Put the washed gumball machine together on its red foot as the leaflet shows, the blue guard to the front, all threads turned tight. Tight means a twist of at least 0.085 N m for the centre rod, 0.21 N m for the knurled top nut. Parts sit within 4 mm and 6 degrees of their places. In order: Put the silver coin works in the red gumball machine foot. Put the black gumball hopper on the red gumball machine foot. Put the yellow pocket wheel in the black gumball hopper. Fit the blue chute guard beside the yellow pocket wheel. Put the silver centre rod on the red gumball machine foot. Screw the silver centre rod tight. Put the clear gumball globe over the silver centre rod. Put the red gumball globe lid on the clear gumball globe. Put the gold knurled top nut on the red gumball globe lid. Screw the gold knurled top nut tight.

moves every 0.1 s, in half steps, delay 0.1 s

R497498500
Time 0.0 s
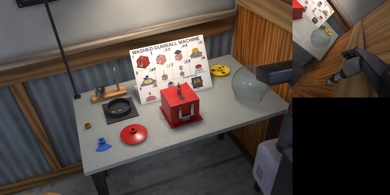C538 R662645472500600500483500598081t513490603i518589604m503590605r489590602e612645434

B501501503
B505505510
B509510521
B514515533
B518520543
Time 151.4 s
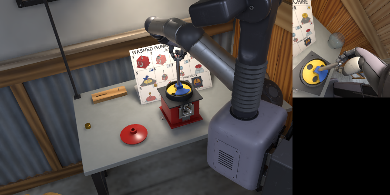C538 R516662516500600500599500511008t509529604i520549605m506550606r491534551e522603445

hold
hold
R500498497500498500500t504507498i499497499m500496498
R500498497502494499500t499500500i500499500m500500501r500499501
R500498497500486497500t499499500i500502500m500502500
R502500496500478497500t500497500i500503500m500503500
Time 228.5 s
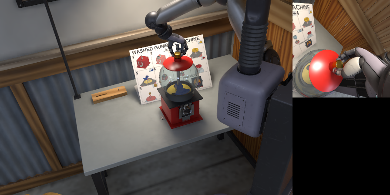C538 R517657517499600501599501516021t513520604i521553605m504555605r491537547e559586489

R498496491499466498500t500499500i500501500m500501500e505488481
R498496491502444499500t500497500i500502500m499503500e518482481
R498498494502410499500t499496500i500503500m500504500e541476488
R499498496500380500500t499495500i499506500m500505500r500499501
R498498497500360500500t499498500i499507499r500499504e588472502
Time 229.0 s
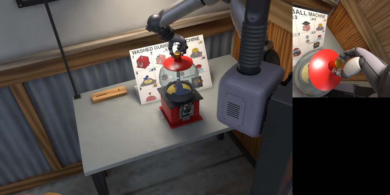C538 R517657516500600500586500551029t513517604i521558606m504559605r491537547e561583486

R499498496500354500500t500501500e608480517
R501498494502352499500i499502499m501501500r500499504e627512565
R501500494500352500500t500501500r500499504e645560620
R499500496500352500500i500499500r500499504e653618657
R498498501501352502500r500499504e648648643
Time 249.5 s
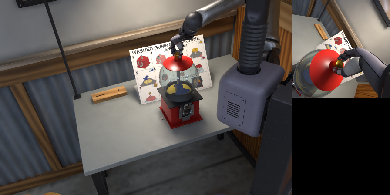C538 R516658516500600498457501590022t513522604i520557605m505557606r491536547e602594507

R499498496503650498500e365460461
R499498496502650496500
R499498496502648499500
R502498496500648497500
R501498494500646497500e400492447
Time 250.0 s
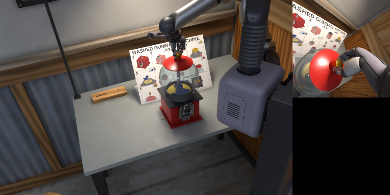C538 R516658516499600499560501580022t514522604i520556605m505556605r491536547e576587500

R501498494500624497500e415490437
R499496496502592499500e434488435
R501496494501554502500
Rt499514496i499492498r500501500
R501498494500508500500
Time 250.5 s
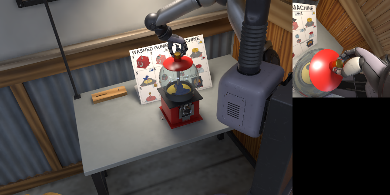C538 R517658516500600500598500519022t514522604i520556605m505556605r491536547e559586490

hold
hold
R499496496500496500500t500512497i499494498m500492497e497494490
R499496496500488500500t500505499i499498499m500497499e499492483
R499496496500468500500t500499500i500501500m500501500
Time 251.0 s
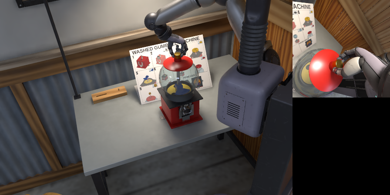C538 R517658516500600500598500518022t513521604i520556605m505556605r491537547e558586489

R499498496500446500500t500498500i500502500m500502500
R499498496500418500500t499497500i500503500m500503500
R499498496501396502500t499496500i500503500m500504500e558472493
R499498496501382502500i500503500
R499498496500376500500t500498500m500503500r500499501e588478512
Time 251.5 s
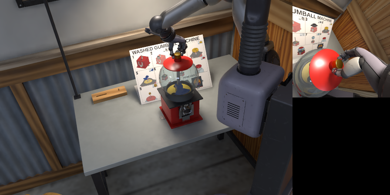C538 R516657516500600500578500563030t513518604i520560605m505560606r491537547e563582485

R500498497500374500500e598490528
R502500496500374500500r500499503e615520572
R502500496500376500500r500499504e627558614
R500500497500376500500t499500500r500499505e633600637
R500498500501376502500r500499504e627626629
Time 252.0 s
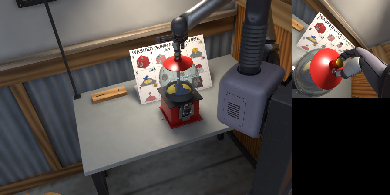C538 R517658515501600499497501600034t513516604i520563605m505563606r491535550e585582495

R500498500501380502500e615626598
R500496500501400502500r500499502
R499498498501424502500
R499498498501456502500r500500502
hold
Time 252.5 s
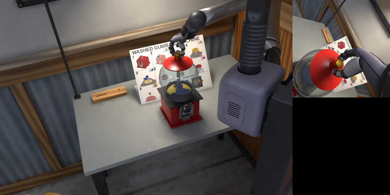C538 R517657516500600500430500571033t512516604i520562605m505563606r491534554e606604514

R499500498
hold
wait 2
R499498498500502497500t500504500i500496500m500495500
R497498500500504497500t500505500i500495500
R497498500500508497500m500494500
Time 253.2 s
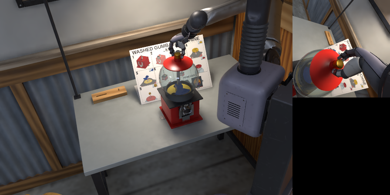C538 R517657516500600500427500568030t513518604i520560605m505561606r491534555e608606515

R497498500500512500500t500504500i499500500m500500499
R500498500500526500500t500504500
R502498499500546500500t501504499i499497499m500496498
R499498498502578499500t501510498i500493499m500492498r500500497e436446477
R496498498502602499500t501512497i500491498m500491498
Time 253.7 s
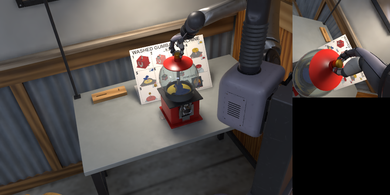C538 R517657516501600500441501580025t513522604i520559605m505559605r491534555e605603513

R495498497502598499500t501509498i499493499m500495499
R498498497503578500500t503510498m500495499r500500498
R500498497501546502500t504512497i499494499m500494499r500500498
R500498497t506513496i499493498m500493498r500500498
Rt506515496i499492498m500492498r500500498
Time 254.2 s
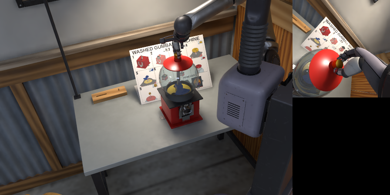C538 R516657516501600500493500600022t510522604i520557605m505557605r491534551e590592507

R499498498500502500500r500500498
Rr500501498
Rr500501498
R498498497500506500500
R498498497500518500500e484498500
R498498497500538500500t506515496r500501499
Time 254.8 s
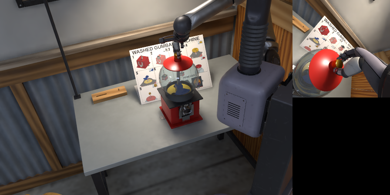C538 R517657516501600500495500600022t511522604i521556605m506557606r491535548e589592507

R498498497500560500500
R498498497500572500500
R499498498500570500500e444490480
R499498498502552499500
R499498498502530499500t508515496m499493497
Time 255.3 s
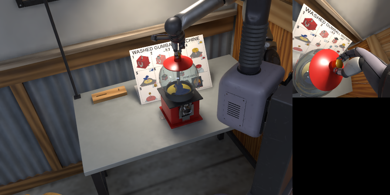C538 R516657516501600500533500594022t511522604i521556605m506557606r491536547e579589504

hold
R499498498500504500500
hold
hold
hold
R499496498500498500500t506512497i498494498m500495498
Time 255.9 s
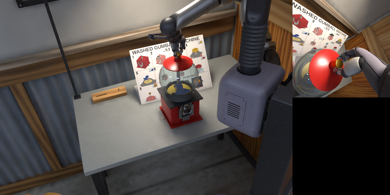C538 R516657516501600500545500589022t511522604i521556605m505556605r491536547e576589503

R499496498501494502500t502504499i499498499m500498499
R499496498500486503500t500499500i500501500m500501500
R499496498500478503500t500498500i500502500m500502500
R500496497500462500500t500497500i500503500m500503500e534506514
R499496496500446500500t500496500i500504500m500504500
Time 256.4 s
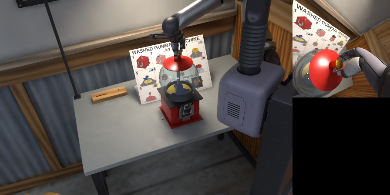C538 R516657516499600500537500593026t511520604i520558605m505558605r491536547e578589503

R500498497500432500500
R500500497500426500500t501498500r500499502
R500500497500430500500r500499504e563526525
R500498497502440499500t502500500r500498505
R498498497501462502500r500499505
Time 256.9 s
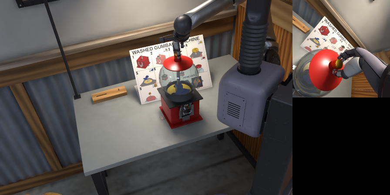C538 R517657516500600500490500599033t511517604i521562605m505562606r491535550e590592507

Rr500499504
R498500497500494500500
Rr500500502
Ri499500500
hold
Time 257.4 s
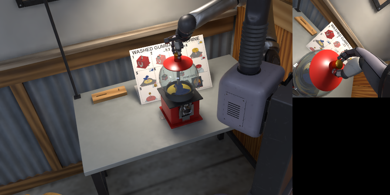C538 R516657516500600500477500597033t512517604i520562605m505562606r492534555e594594509

Rt500505500i500495500m501494500
R500500497500502500500i500495500
Ri500495500
R499500498500504500500t500504500i500499500m500499499
Rt500505499i499497499m499496498
R500498497500506500500t501517495i499491497m499490496r500500498
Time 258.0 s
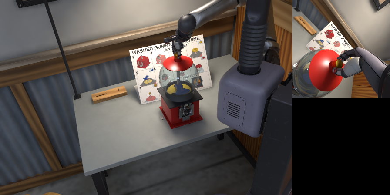C538 R516657516500600500478500598025t513520604i520558606m506558606r491534555e594594509

R500498497500506500500t503527490i498486496m499485494
R500498497502510499500t503528489i498485496m499485494r500500497
R500498497502514499500t503528489i498485496m500484494
R502496499502524499500r500500498
R502496499500536500500t504528488r500500498e470490491
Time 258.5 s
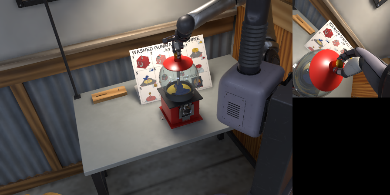C538 R516657516500600500483500599021t512523604i520556605m505557605r492534553e592593508

R502498499500550500500r500500498
R500498497500560500500
R502498499500566500500t507529488m498484493r500500498
R503496498500568500500e444488483
R503496498500568500500
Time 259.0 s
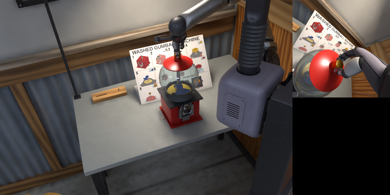C538 R516657516500600500517500598021t508522604i520554605m507557605r492534550e584590505

R503498498500570500500t510529488i498488496r500501498
R503498498500570500500
R503496498500570500500
R503496498500568500500
R503496498500562500500t511530488r500501499e461496480
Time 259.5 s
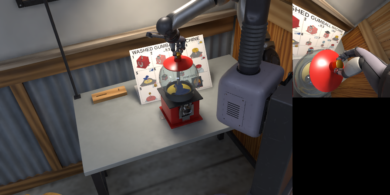C538 R516657517500600500562500578020t509522604i521554605m507557605r492535548e573589502

R502496496498554501500e469494476
R503496495498538501500
R505496493498522501500t511530487i497490496m498483493
hold
hold
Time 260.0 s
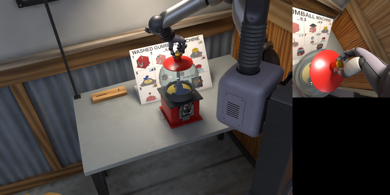C538 R516657517500600500585500553020t510522604i521553605m507557605r491536547e566588498

hold
Rt506516495i499495498m498491497
R503494495t499500500i500499500m500499500
R503492495t500498500i500501500m500501500
R502492493t500498500i500503500m501503500
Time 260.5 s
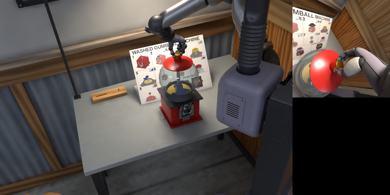C538 R516657517500600500585500552022t510521604i521553604m506557605r491536547e566588498

R501492494t500498500i500504500m500504500
R499492496t501494500i500508500m500508500r500499502
R500484497t502484499i500518500m499514499r500499504
R502474496t502482500i499521500m499517500r500499504
R508458491t502487500i499515500m499512500r500499505
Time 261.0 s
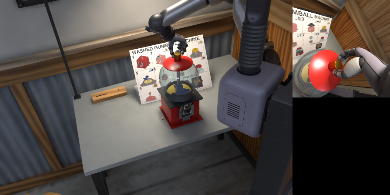C538 R517656516500600500586500552039t511513604i521563605m507566606r492535548e567588498

R518446481r500499505
R538440465i499501500
R560440447
R578442434r500500501e583468473
R584442426e590474472
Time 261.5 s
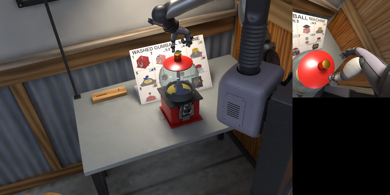C538 R522646512500600500586500552065t513500604i520578605m506578606r492534555e574583493

R588448424e590480472
R584454426e589494487
R578466431e577510511
R570480440e562522530
R551502455e541522529
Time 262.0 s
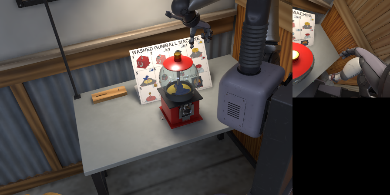C538 R540635497499600500585500552065t513500604i520578605m506578606r492534555e593580489

R535518470e522516521
R516520482
hold
hold
hold
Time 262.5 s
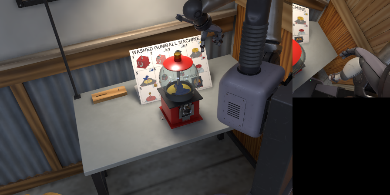C538 R547637490500600500585500552065t513500604i520578605m506578606r492534555e598583493

hold
hold
hold
R497500500
hold
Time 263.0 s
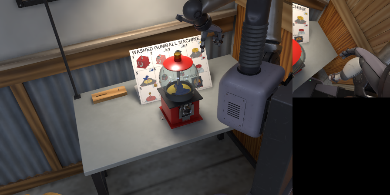C538 R547637490500600500586500552065t513500604i520578605m506578606r492534555e598583494

hold
R497498500
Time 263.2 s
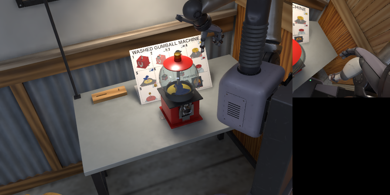C538 R547637491500600500586500552065t513500604i520578605m506578606r492534555e598583494

hold
hold
hold
hold
hold
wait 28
done
